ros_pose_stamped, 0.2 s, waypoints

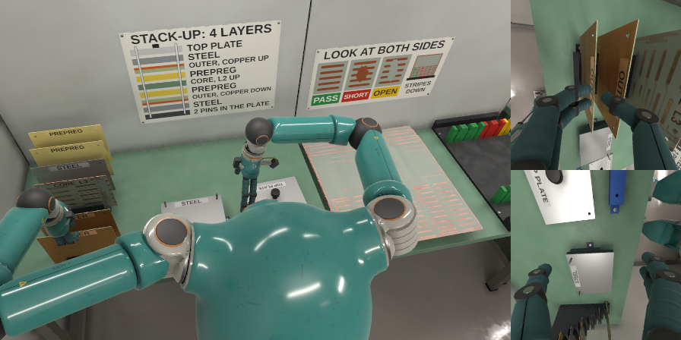R 342 50 185, -1 18 -98, -100 -8 -1, 126, tips 0 -75 146, 12 74 147, -12 74 147. L 252 528 185, 33 3 -94, 94 7 33, 13, tips 0 16 145, 12 -14 147, -12 -14 147. Base. Camera -394 135 1115, 65 -11 -75, -13 -99 3
right_pose: {position: {x: 0.3420, y: 0.0498, z: 0.1854}, orientation: {x: -0.733, y: 0.674, z: 0.065, w: 0.065}}
right_gripper: {position: 0.1261}
right_thumb: {thumb_x: 0.0000, thumb_y: -0.0749, thumb_z: 0.1456}
right_index: {index_x: 0.0115, index_y: 0.0737, index_z: 0.1467}
right_middle: {middle_x: -0.0115, middle_y: 0.0737, middle_z: 0.1467}
left_pose: {position: {x: 0.2522, y: 0.5282, z: 0.1850}, orientation: {x: 0.668, y: 0.724, z: 0.127, w: 0.113}}
left_gripper: {position: 0.0130}
left_thumb: {thumb_x: 0.0000, thumb_y: 0.0159, thumb_z: 0.1452}
left_index: {index_x: 0.0115, index_y: -0.0144, index_z: 0.1468}
left_middle: {middle_x: -0.0115, middle_y: -0.0139, middle_z: 0.1466}
base: {forward: 0.0000, left: 0.0000, turn_left: 0.000}

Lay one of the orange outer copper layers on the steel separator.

right_pose: {position: {x: 0.3418, y: 0.0497, z: 0.1851}, orientation: {x: -0.733, y: 0.674, z: 0.065, w: 0.065}}
right_index: {index_x: 0.0115, index_y: 0.0736, index_z: 0.1468}
right_middle: {middle_x: -0.0115, middle_y: 0.0736, middle_z: 0.1468}
left_pose: {position: {x: 0.2548, y: 0.5276, z: 0.1730}, orientation: {x: 0.668, y: 0.724, z: 0.127, w: 0.113}}
left_gripper: {position: 0.0136}
left_index: {index_x: 0.0115, index_y: -0.0143, index_z: 0.1469}
left_middle: {middle_x: -0.0115, middle_y: -0.0142, middle_z: 0.1468}
